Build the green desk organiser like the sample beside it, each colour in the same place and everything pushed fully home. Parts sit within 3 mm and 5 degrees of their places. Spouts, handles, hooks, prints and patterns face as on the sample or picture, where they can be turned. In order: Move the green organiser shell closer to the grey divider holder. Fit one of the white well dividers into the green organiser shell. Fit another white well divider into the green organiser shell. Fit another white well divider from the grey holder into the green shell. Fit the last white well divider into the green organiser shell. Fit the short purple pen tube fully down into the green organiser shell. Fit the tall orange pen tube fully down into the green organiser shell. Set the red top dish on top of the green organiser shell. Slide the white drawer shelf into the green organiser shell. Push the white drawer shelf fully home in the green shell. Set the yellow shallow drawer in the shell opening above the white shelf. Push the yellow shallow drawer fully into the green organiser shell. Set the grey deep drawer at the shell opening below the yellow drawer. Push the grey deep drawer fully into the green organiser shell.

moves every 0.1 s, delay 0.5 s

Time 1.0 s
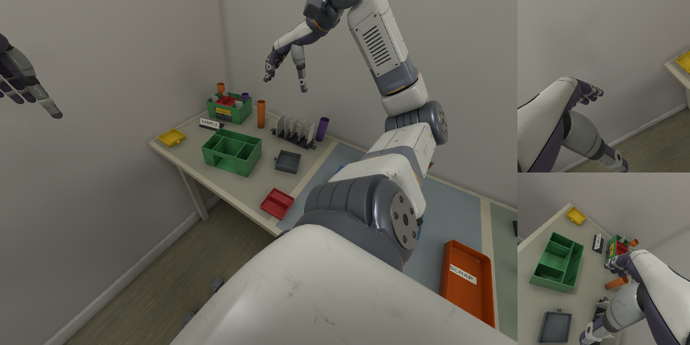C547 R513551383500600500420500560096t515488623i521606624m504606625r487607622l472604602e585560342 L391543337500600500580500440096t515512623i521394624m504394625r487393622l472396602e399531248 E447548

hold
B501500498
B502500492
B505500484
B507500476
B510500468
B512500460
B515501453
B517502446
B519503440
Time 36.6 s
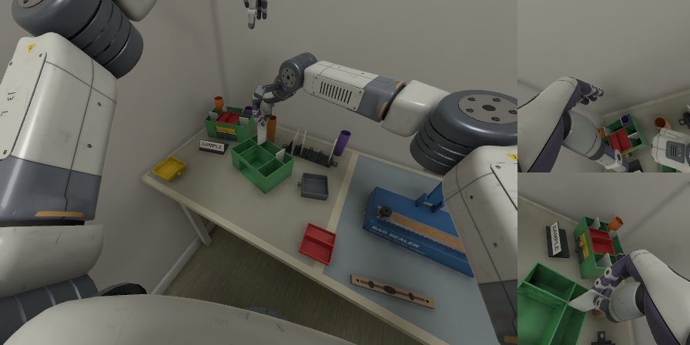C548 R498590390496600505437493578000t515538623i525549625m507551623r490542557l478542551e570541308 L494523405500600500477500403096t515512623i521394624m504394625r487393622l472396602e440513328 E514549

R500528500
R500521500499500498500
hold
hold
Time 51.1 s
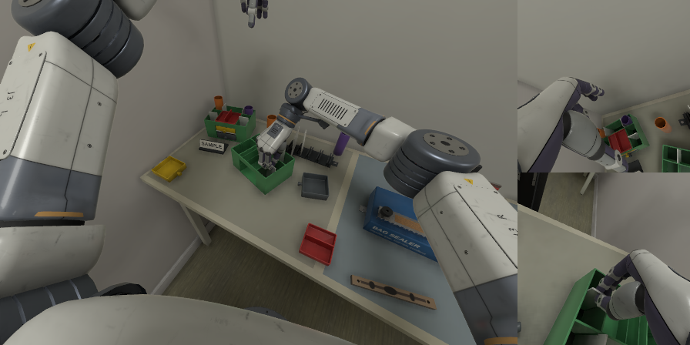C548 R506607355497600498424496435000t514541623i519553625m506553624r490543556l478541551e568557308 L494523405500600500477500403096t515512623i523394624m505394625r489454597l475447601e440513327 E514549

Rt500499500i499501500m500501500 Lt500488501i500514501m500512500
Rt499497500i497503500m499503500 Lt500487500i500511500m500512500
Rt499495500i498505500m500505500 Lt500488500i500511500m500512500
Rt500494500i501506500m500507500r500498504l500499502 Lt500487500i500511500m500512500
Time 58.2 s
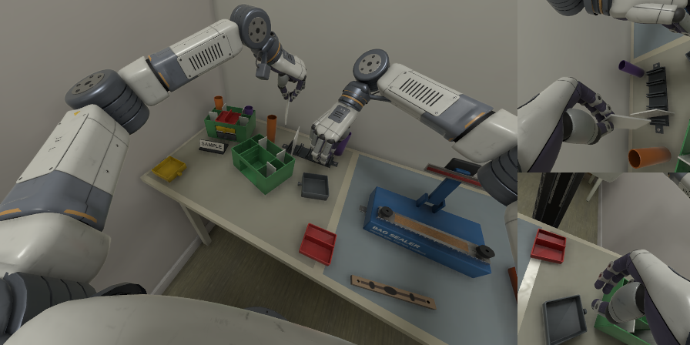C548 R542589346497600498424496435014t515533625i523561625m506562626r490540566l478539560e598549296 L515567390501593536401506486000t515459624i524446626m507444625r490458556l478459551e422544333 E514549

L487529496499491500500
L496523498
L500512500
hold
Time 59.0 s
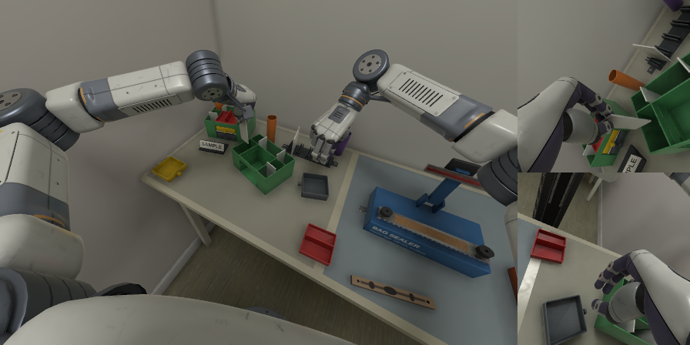C548 R542589346497600498424496435014t515533625i523561625m506562626r490540566l478539560e598549296 L482582381483594530433511427000t515459624i524446626m507444625r490457556l478458551e395547321 E514549

L506507499501499506500
L502505500t503485495
L499503500500500501500
L499502499
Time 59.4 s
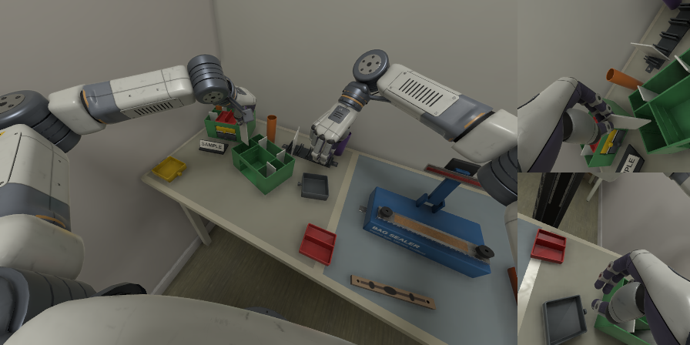C548 R542589346497600498424497435014t515533625i523561625m506562626r490540566l478539560e598550296 L482583381482594530433511427000t515459624i524446626m507444625r490457556l478458551e396548321 E514549

L501504498
L502506498
L500507501498500498500
L497506504496500496500
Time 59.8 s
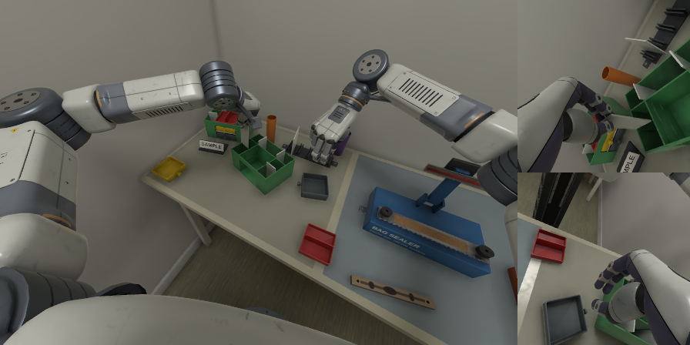C548 R542589346497600498424496435014t515533625i523561625m506562626r490540566l478539560e598549296 L483586380475592531433507426000t515458625i524446626m507444625r490457556l478458551e399548324 E514549

L496505504
hold
hold
L500503500
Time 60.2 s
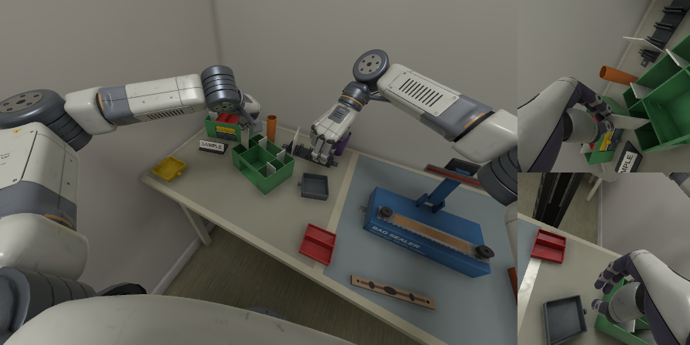C548 R542589346497600498424496435014t515533625i523561625m506562626r490540566l478539560e598549296 L484588380475592531433507426000t515458625i524446626m507444625r490457556l478458551e399548324 E514549

L500504500499500500500t504482493i497510496m499508497l501500501
L499509500t505471486i496515493m498513494r500500501
L499516500t507465481i495519491m498516492
R500500501 L499524500499500500500t507465480m499516491
L499528501m501516492r500500499
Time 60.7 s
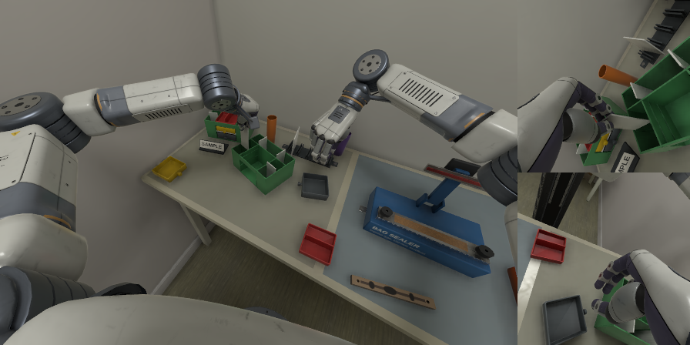C548 R542589346497600498424497435014t515533625i523561625m506562626r490540566l478539560e598550296 L483589381478593528434507426000t515458625i524446626m507444625r490457556l478458551e398549323 E514549

L498531501m504515492l500500499
L498531501498500500500i497519490e499511499
L499531501e501509500
L499530501
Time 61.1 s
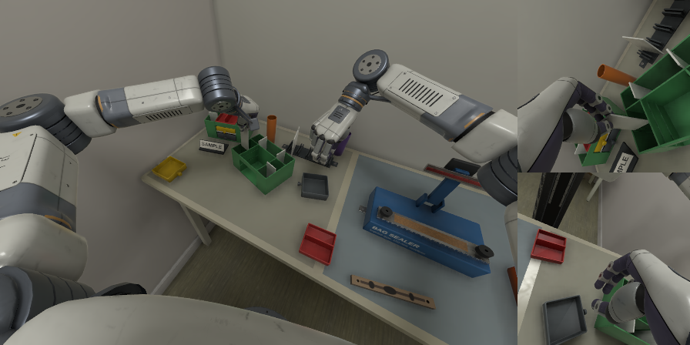C548 R542589346497600498424497435014t515533625i523561625m506562626r490540566l478539560e598550297 L483590381478594528434507426000t514458624i524447625m504444625r490457557l478458551e398550324 E514549

L499527501
L498522501
L498516501
hold
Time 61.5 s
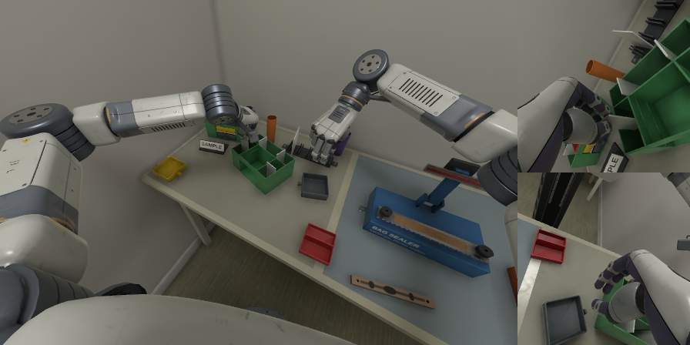C548 R542589346497600498424497435014t515533625i523561625m506562626r490540566l478539560e598550297 L483600381479594527433507426000t512458624i522447625m501444624r490457556l478458551e398555323 E514549

hold
hold
R500500500t500488500i500511501m500511500 L500503500t504481492i498510496m503508496
R500500499t500476500i500523501m500523500 L500500500t500500501i500501500m500501500
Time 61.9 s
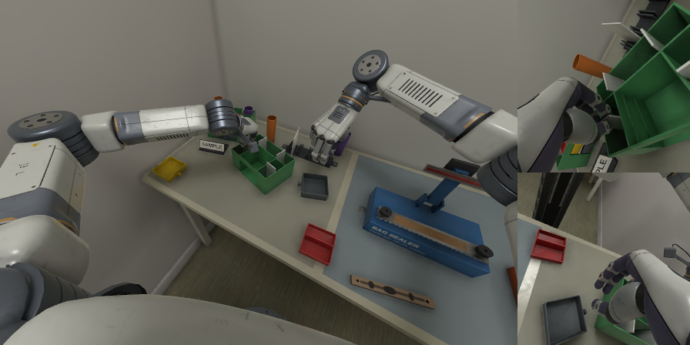C548 R542589346497600498424497435014t515533625i523561625m506562626r490540566l478539560e598550297 L483608381479594527433506426000t512458624i523448625m501445624r490457556l478458551e398558323 E514549

Rt500477500i500523500m500523500 Lt500502500i500498500m499498500
R501500500 L500500500t500504500i500496500m498496500
R503500503501503500500 L501495498t501508499i500493500m500492500r500501502l500501501
R507501509501508500500 L503488497t502509499i500493500m502491501r500503503l501503503
R512503516502514500500 L505477495t502506500m504495501r500502506l500501504
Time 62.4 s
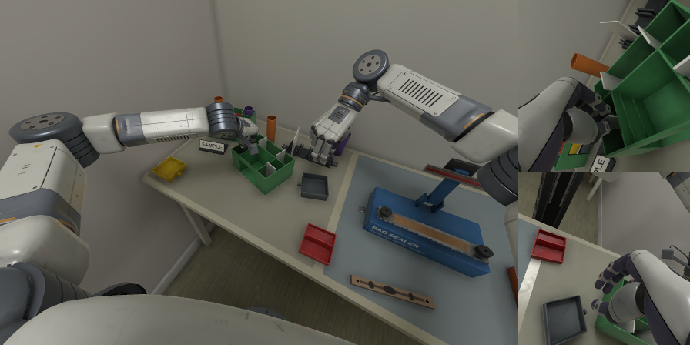C548 R542589346497600498424497435018t515531625i523563625m506563626r490540566l478539560e598550297 L483609381479594527433506426000t513458624i523447625m501445624r490457556l478458551e398558323 E514549

R517505522502519499500e507498494 L505470495t502502500m505502500r500501504l500501503
R522506530503526499500e509498493 L501467498t501499500i501500500r500500503l500501506e499483501
R527507537504532499500e509499494 L497468503m502503500r500500502
R530508541505535499500e509501494 L495476506r500500502
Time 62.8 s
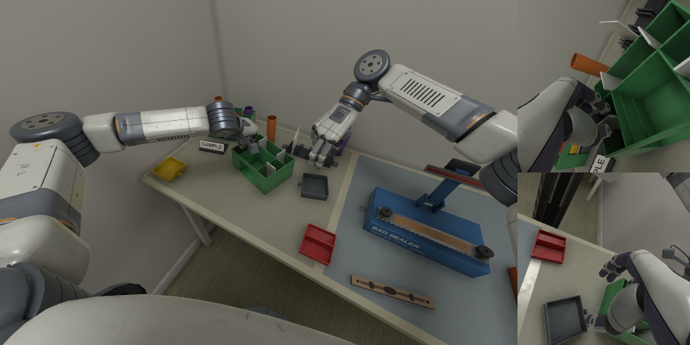C548 R543589346497600499423497436062t515509625i524586625m506586626r490540566l478539560e599550296 L483608381479594526433505426006t512463624i523443625m500440624r490458556l478458551e399558323 E514549

R531509543505537499500e508501494 L496485505r500500502
R532509544506539499500 L498493503r500500502
R532509545506539498500 L499497501500500499500r500500502
R530508542505536498500 L500500500r500500502
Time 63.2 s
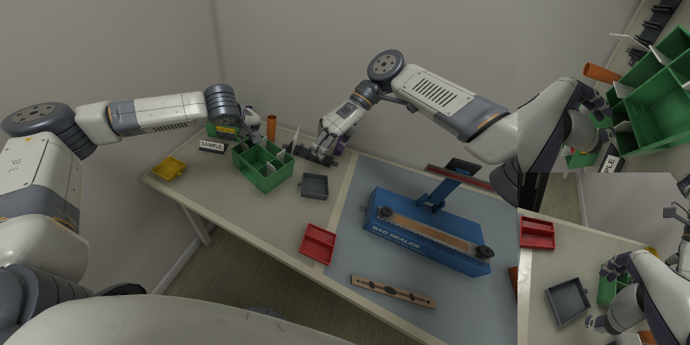C548 R549591355498600502409499459064t515508625i524586625m506586626r490540566l478539560e602549294 L484597379479594526433506426015t515468624i523439625m505438625r490460561l478460555e399553323 E514549

R527508540505534499500
R523507534505529499500e496497503
R518505527504523499500
R512503519503516499500
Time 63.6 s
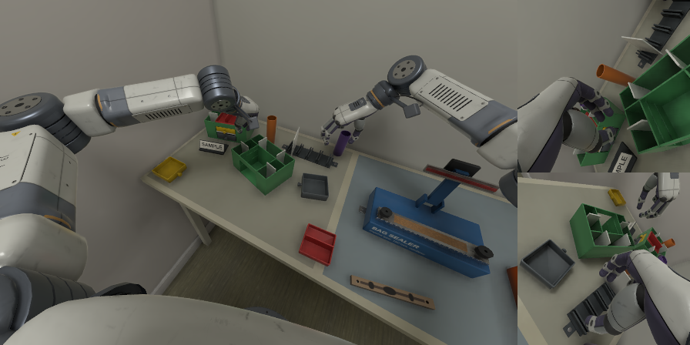C548 R562595373502600509401501511064t515508625i524586625m506586626r490540566l478539560e605550292 L483590381479594526433506426014t515468624i524439625m506439625r490460564l478461559e398549323 E514549

R508502512502510499500
R504501506501505499500
hold
hold
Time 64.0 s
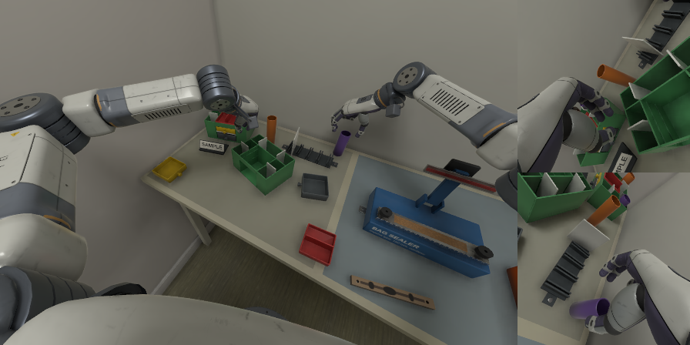C548 R574598390509599512417501556064t515508625i524586625m506586626r490540566l478539560e604550293 L483590381479594526433506426014t515468624i524439625m506439625r490460566l478461559e398550323 E514549

hold
R500505500t500504500i500495500m500495500
R501511501
R502517502i500495500m500495500
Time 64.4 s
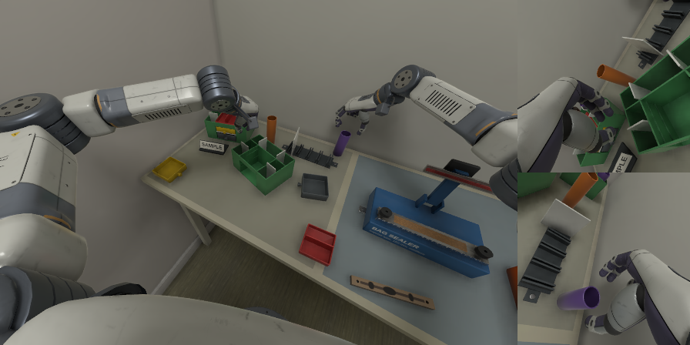C548 R578599395512598513428500569064t515508625i524586625m506586626r490540566l478539560e602550294 L483590381479594526433506426014t515468624i524439625m506439625r490460566l478461559e398550323 E514549

R502518503t500503500i500495500m500494500
R502516502t500504500i500495500m500494500
R502511501i500495500m500494500
R501506500t500504500i500495500m500494500
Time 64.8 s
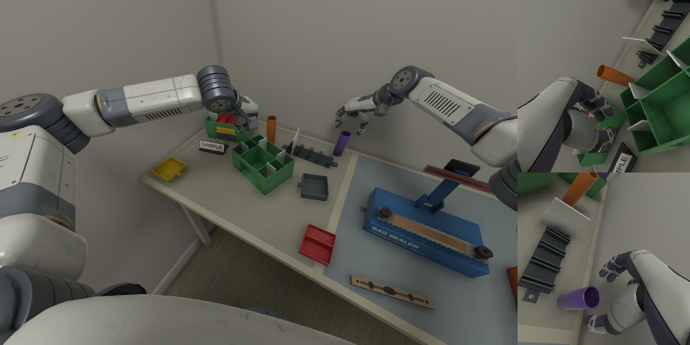C548 R578600395512598513428500569060t515509625i523584625m506584626r490540566l478539560e602550294 L483590381479594526433506426014t515468624i524439625m506439625r490460566l478461559e398550323 E514549

R500502500t500504500i500495500m500494500
Rt500504500i500495500m500494500
Rt500505500i500495500m500494500
R500500500t500505500i500495500m500494500
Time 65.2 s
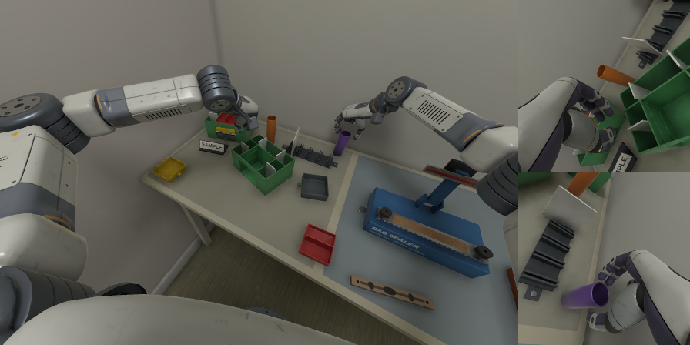C548 R579607396512598513428500569049t515514625i523578625m506577626r490540566l478539560e600554295 L483590381479594526433506426014t515468624i524439625m506439625r490460566l478461559e398550323 E514549

Rt500505500i500495500m500494500
Rt500501499i500498500m500499499
Rt501510498i500497499m500495498r500500499l501500499
Rt501520495i499493498m500492496r500500497l501500497
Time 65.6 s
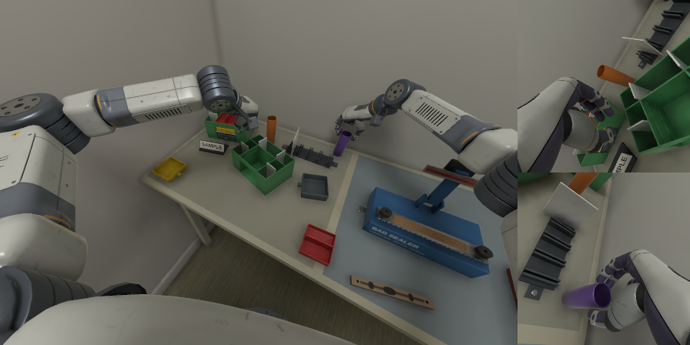C548 R579608396512598513428500569038t515518625i523572625m506570626r490540566l478539560e600555295 L483590381479594526433506426014t515468624i524439625m506439625r490460566l478461559e398550323 E514549

Rt502526493i499490497m500488495
Rt501524494i499489497r500500497
Ri499488497r500500497l501500497
R500499500
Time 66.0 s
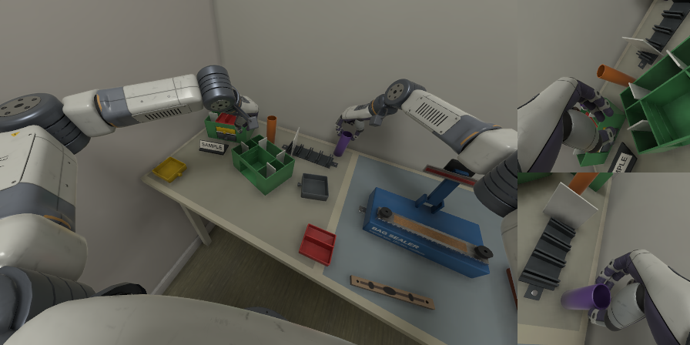C548 R579608396512598513428500569034t515519625i524568626m506567626r490540566l478539560e600555295 L483590381479594526433506426014t515468624i524439625m506439625r490460566l478461559e398550323 E514549

R500492500t502523494r500500497
R498484499500499500500i498489497r500500497l500500498
R490478495500493500500
R480478490499486500500e500488500 Le500500499
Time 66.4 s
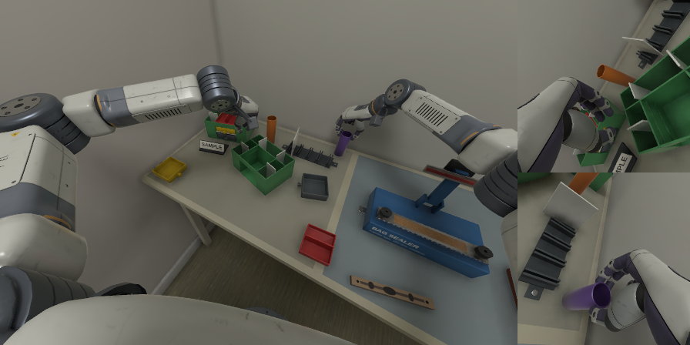C548 R579608396512598513428500569031t515522624i524568625m506566625r490540563l479539557e600555295 L483590381479594526433506426014t515468624i524439625m506439625r490460566l478461559e398550323 E514549

R468479484499478500500r499501498l500501498
R458480479499471500500
R451480475498465500500
R447479473498463500500
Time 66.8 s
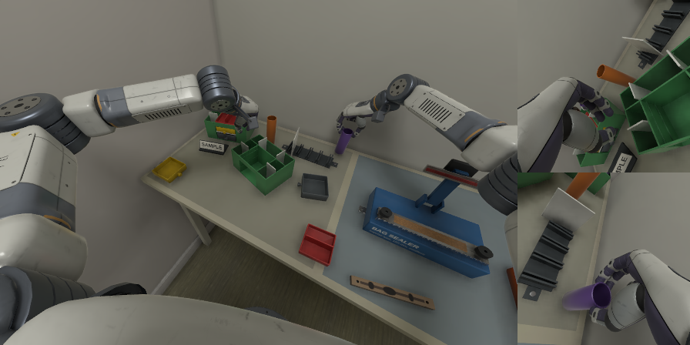C548 R578604396512598513427500568031t515522624i524568625m506566625r491540559l479539554e600553295 L483590381479594526433506426014t515468624i524439625m506439625r490460566l478461559e398550323 E514549

R444478472498462500500t503523494r500502499l500501499e477490513
R445478472499462500500
R445478472498461500500
R447479474498462500500
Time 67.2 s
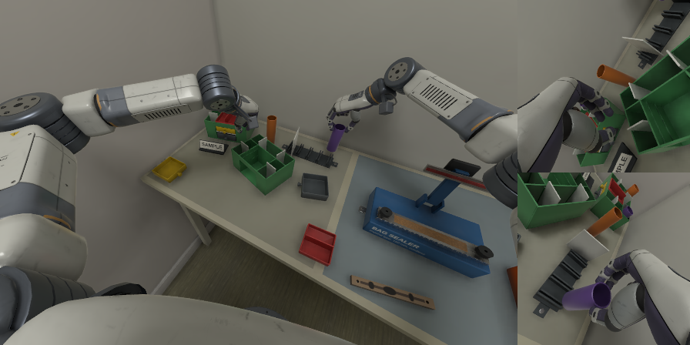C548 R564595389508599515408501539031t515522624i524568625m506566625r490540557l479540552e600550295 L483590381479594526433506426014t515468624i524439625m506439625r490460566l478461559e398549323 E514549

R452481477498466500500
R458484479499471500500
R469494484499479499500e472493509
R478503489499485499500
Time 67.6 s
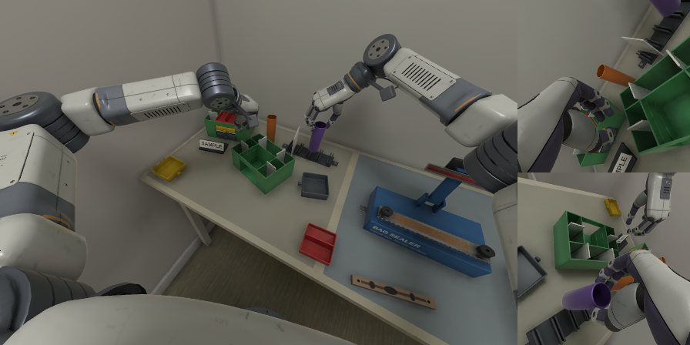C548 R541585377500599516401502486031t516521624i524568625m506566625r490542556l478541551e592545300 L483589381479594526433506426014t515468624i524439625m506439625r490460566l478461559e398549323 E514549

R489511494499492500500
R495514497499496501500
R499510500
R500503501500500500500
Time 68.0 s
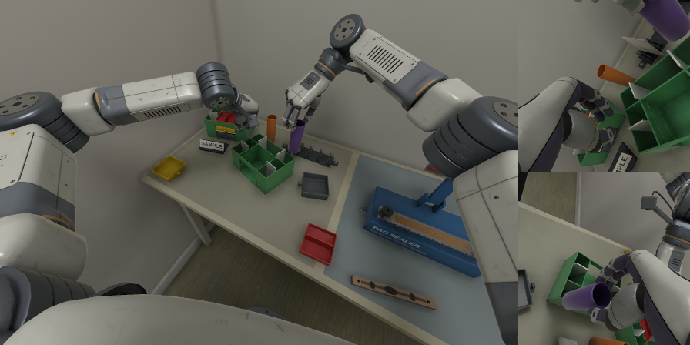C548 R522577367493599513418502443031t516521624i524568625m506566625r490542556l478541551e577543306 L483589381479594526433506426014t515468624i524439625m506439625r490460566l478461559e398549323 E514549

R500500500
hold
R500501500
R500505501500500499500
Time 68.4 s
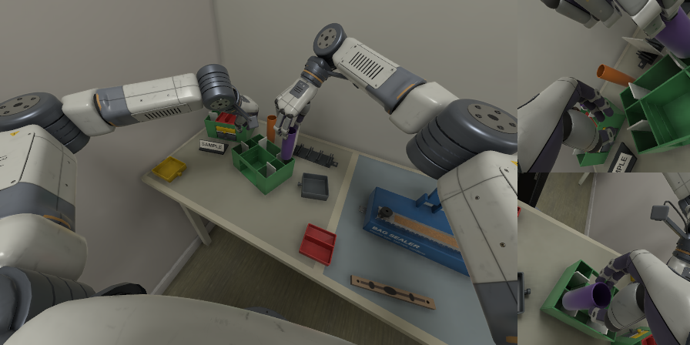C548 R518582365492599511425501434031t516521624i524568625m506566625r490542556l478541551e571544307 L483590381479594526433506426014t515468624i524439625m506439625r490460566l478461559e398549323 E514549

R500509501
R500511501
R500511500
R500510500
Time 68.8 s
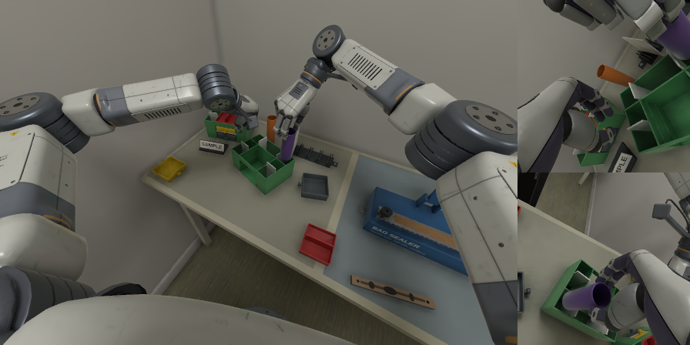C548 R518583365492599511425501434031t516521624i524568625m506566625r490542556l478541551e571545308 L483590381479594526433506426014t515468624i524439625m506439625r490460566l478461559e398549323 E514549

R500509500
hold
hold
hold
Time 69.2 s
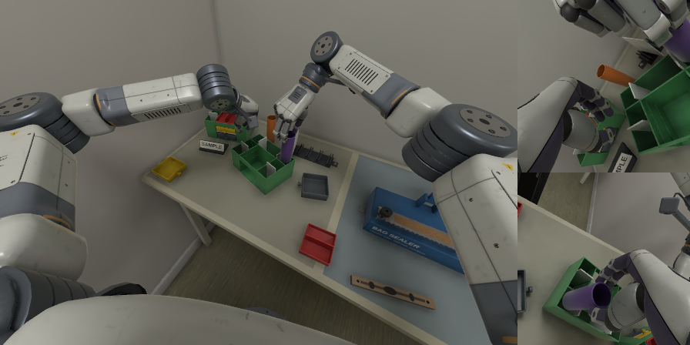C548 R518586366493599511425502434031t516521624i524568625m506566625r490542556l478541551e571546308 L483590381479594526433506426014t515468624i524439625m506439625r490460566l478461559e398549323 E514549

hold
R501511501t503528492i498486496m500488496r500501500l500501500
R501514501t504536487i497482494m499484494
R502515502t505537487
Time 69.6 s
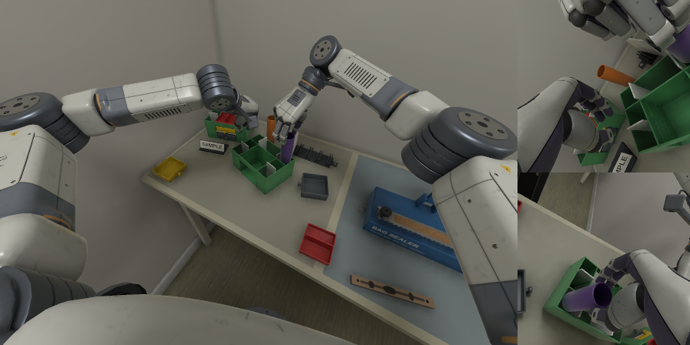C548 R517587366493599511425502434030t515521624i524568625m506566625r490542556l478541551e571547308 L483589381479594526433506426014t515468624i524439625m506439625r490460566l478461559e398549324 E514549

R502516503t505537487m499483493
R502515503
hold
Rt505537486
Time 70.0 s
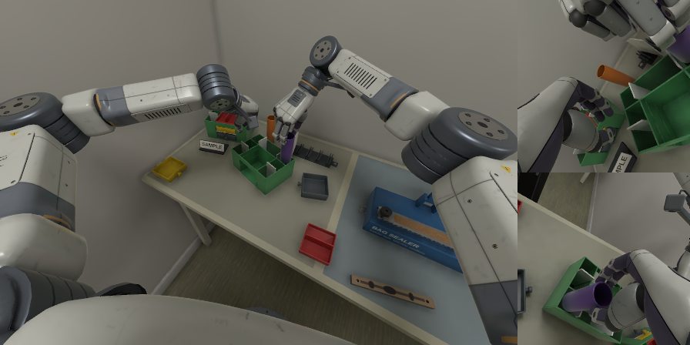C548 R517588366493599511425502434030t514522624i524568625m506565624r490542556l478541551e571547308 L483589381479594526433506426014t515468624i524439625m506439625r490460566l478461559e398549324 E514549

hold
R502511501
R502517502
R502525502e501508500 Le500501500
